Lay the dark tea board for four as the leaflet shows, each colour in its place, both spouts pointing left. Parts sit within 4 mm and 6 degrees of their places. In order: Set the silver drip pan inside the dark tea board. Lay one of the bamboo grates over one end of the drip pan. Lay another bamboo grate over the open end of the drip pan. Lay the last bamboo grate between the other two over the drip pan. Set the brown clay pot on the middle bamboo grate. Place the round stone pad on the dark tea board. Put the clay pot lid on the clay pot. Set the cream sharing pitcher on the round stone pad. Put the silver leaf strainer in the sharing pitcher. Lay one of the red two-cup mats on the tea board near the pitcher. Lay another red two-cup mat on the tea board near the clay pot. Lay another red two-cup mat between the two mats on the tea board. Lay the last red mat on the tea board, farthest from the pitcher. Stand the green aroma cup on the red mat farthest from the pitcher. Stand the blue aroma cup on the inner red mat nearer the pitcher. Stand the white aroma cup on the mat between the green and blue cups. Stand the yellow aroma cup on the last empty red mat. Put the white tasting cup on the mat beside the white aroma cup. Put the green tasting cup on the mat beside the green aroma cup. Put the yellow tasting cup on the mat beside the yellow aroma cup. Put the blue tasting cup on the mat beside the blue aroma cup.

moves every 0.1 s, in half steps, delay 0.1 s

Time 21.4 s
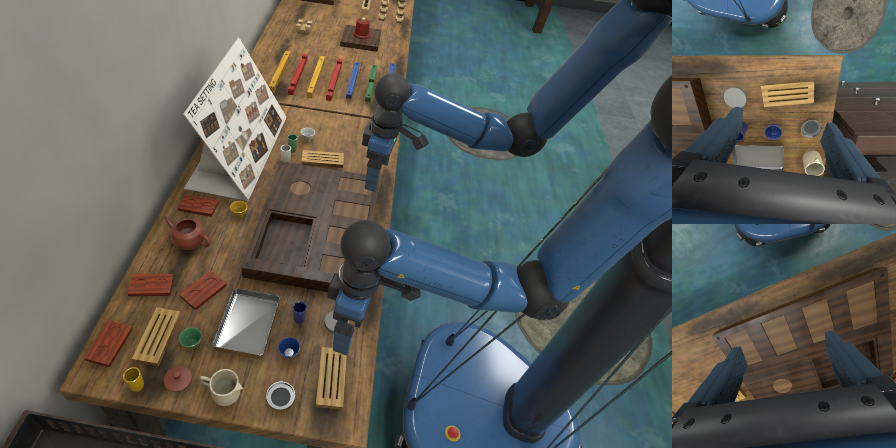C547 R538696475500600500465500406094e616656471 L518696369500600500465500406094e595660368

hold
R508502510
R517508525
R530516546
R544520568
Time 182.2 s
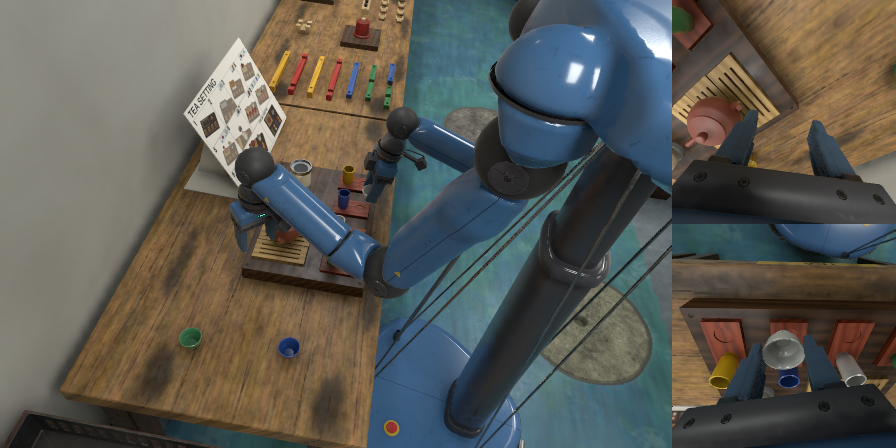C547 R537721482480598500505501400045e625681468 L467711429496600506418500443060e535678387

R460516400498494501500 L429532399497482497500
R470520427 L429534399494482499500
R481520459498498500500 L431536401494482499500
R492512482 L434538406497482497500
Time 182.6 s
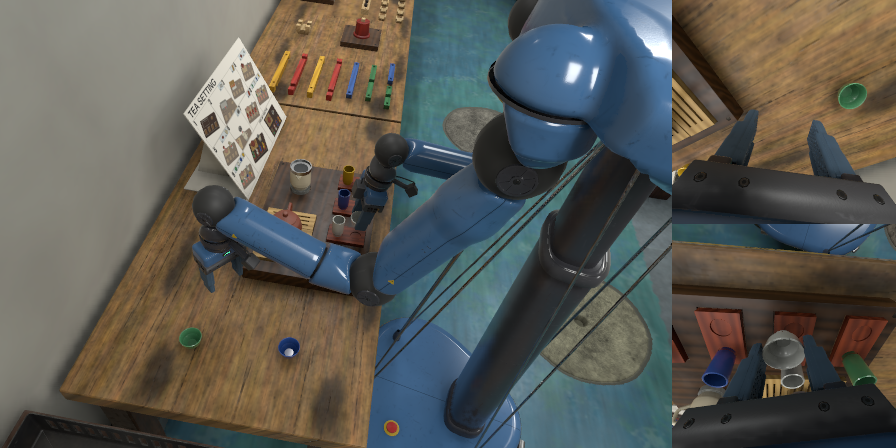C547 R529724461479598499509501400045e619682475 L451718406498600503427501432060e527676382

L440536416497484497500
L454528436496488499500
L469518458498492501500
R500500500 L484508480
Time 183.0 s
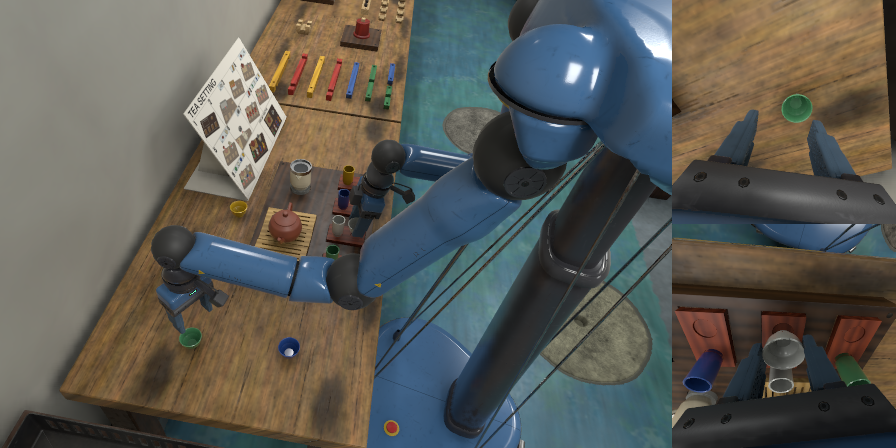C547 R528726459479598498509500400045e617682475 L438726388501600501435501424060e517672377

L495502495
hold
hold
hold
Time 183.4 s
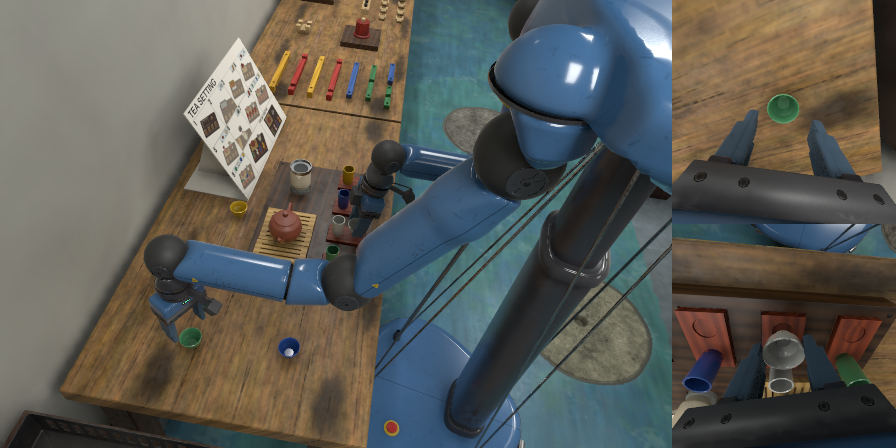C547 R528726459479598498509500400045e617683475 L436727386500600500436500423060e516671377

R500510500 L502518500
R500518500 L502538500
R500518500 L500552500
R498514500 L500558500
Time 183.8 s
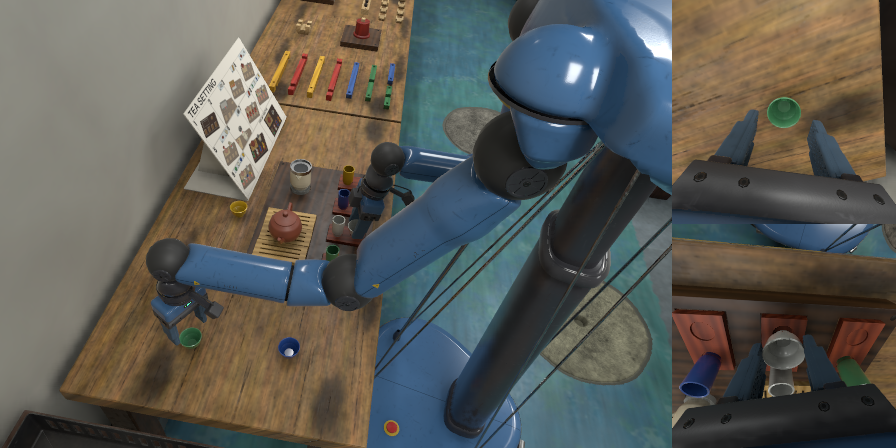C547 R528728459480598498509500400045e617682475 L436732386500600500436500423060e516671377

R500508500 L500546500
L500528500
L500512500500500500500
hold
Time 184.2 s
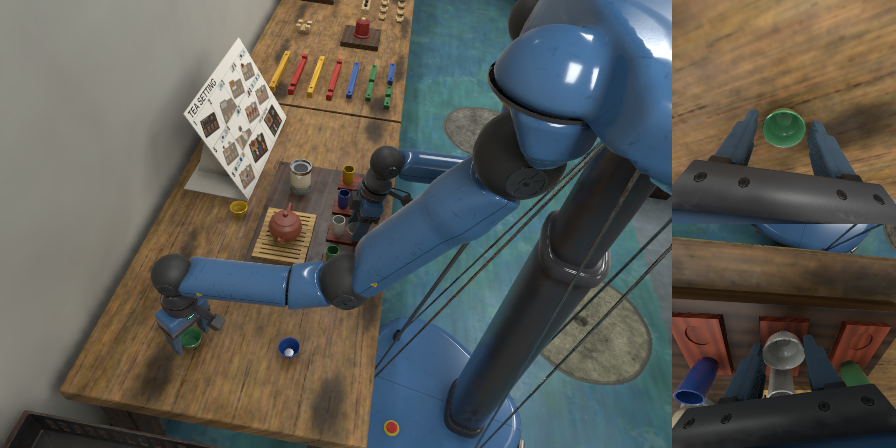C547 R528730459479598498509500400045e618682476 L436742386500600500436500423060e515670377

hold
L500500500500500500480
hold
hold
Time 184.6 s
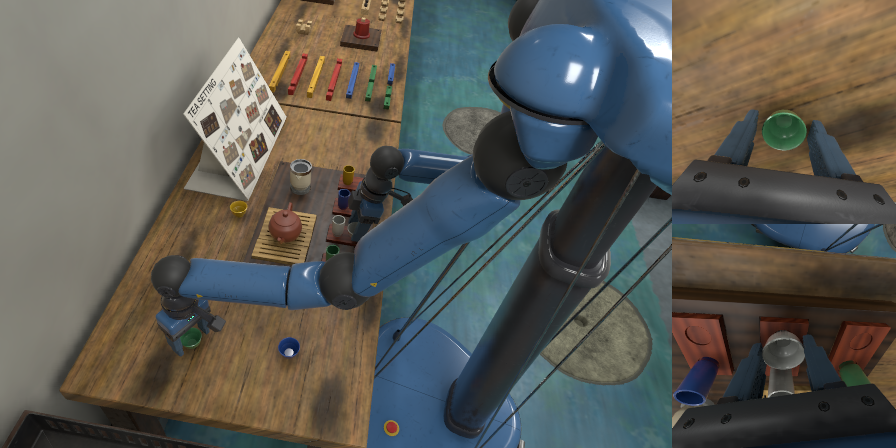C547 R528730459479598498509500400045e618682476 L436742386500600500436500423060e515670377

hold
hold
hold
hold
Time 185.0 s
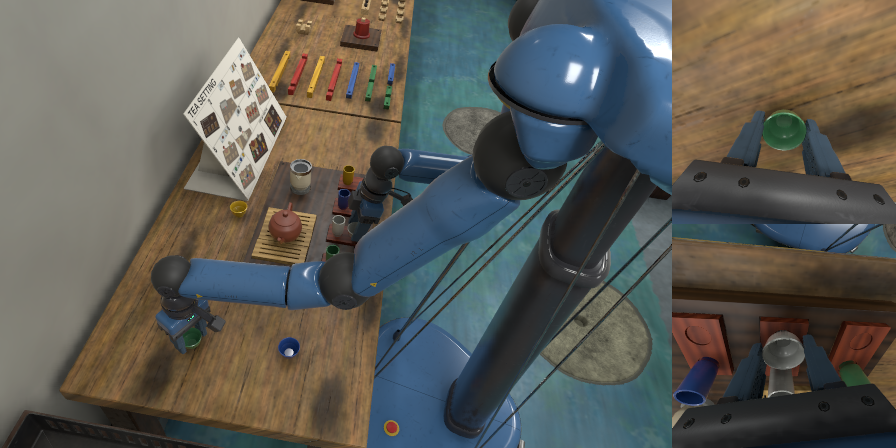C547 R528730459479598498509500400045e618682475 L436742386500600500436500423046e515670377

hold
R500500500500500500512 L500500500500500500493
L500500500500500500504
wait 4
R500492500 L502492499
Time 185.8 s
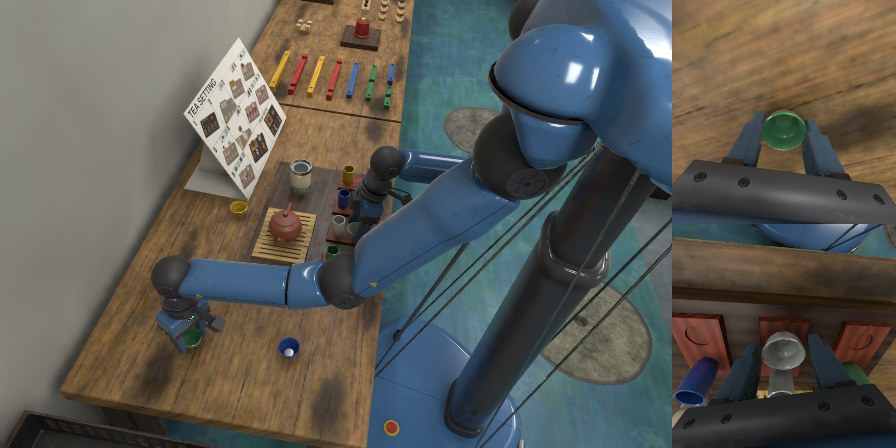C547 R528730459479598498509500400057e618682475 L436742386500600500436500423046e515670377

R500480500 L502480499
R496466501 L519468488
R489452504 L550460473
R467440511500504498503 L579460461
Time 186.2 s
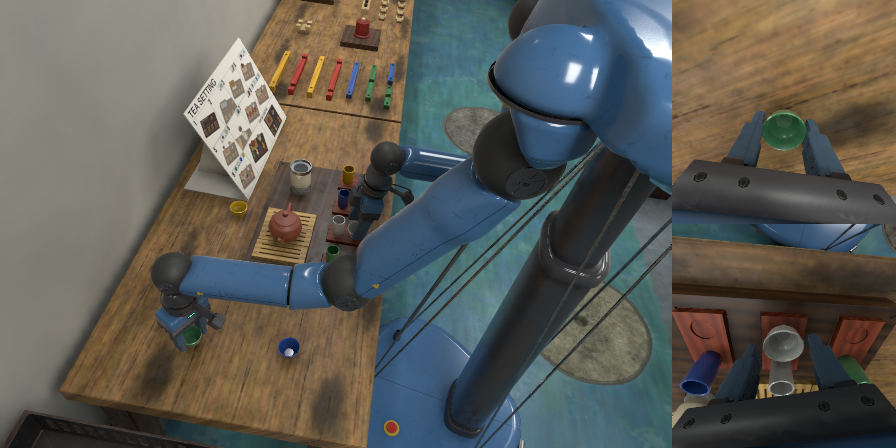C547 R527726459479598498509500400057e617683475 L438738385500600500436500423046e517672376

R435436522500508500500 L600466452
R411444530500508500500 L612472451
R395458535500510500500 L617476456
R388474537502512500500 L621480467
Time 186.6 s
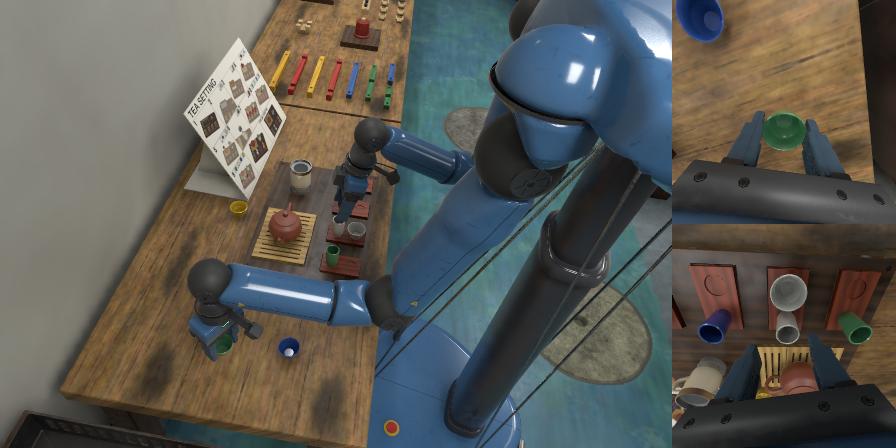C547 R514713463479598499505500400059e600684472 L459730375499600500436500423046e538681372

R388490539502512500500 L625482476
R388504539500510500500 L626482491
R388516539500510500500 L627482510
R390528538500510502500 L622484533
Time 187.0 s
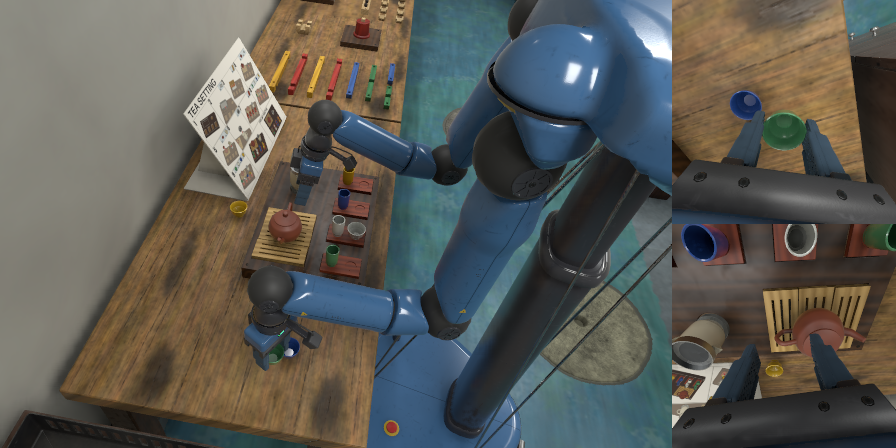C547 R492710471480598501497500400060e576681472 L482726369499600500436500423046e564684371

R390538538501512502500 L612484557
R395546535501512502500 L596484580
R402552532500510502500 L578486597
R420550526500508502500 L561490607
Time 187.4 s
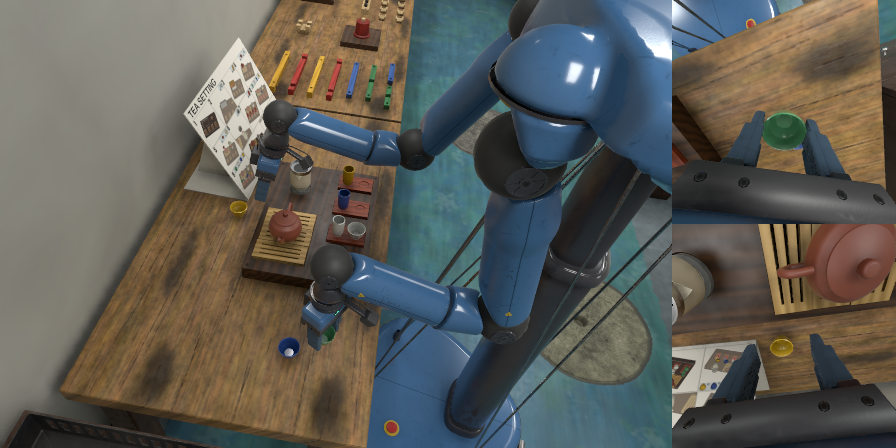C547 R465718481480598503488500401060e556672475 L510722381499600499436499423046e586681367

R440540519 L547492614
R462526512501502502500 L538496618
R485512505 L528500624
L522504624
